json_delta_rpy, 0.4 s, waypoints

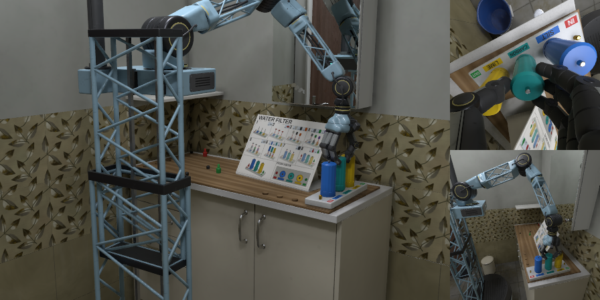R 609 -404 1029, -2 1 -100, -83 56 2, 49, tips 0 -34 176, 30 25 176, 0 39 179, -30 24 176. Base. Camera -1356 -1179 1493, 81 54 -20, 56 -83 0

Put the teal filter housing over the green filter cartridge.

{"arm": {"position": {"x": -1.5, "y": -1.6, "z": -1.4}, "rotation": {"roll": -0.1, "pitch": 0.4, "yaw": -32.0}, "grip": 0.23, "thumb": {"thumb_x": 0.0, "thumb_y": 14.7, "thumb_z": -3.9}, "index": {"index_x": 0.0, "index_y": -2.9, "index_z": -0.4}, "middle": {"middle_x": 0.0, "middle_y": -20.1, "middle_z": -4.9}, "ring": {"ring_x": 0.0, "ring_y": -1.5, "ring_z": -0.5}}}
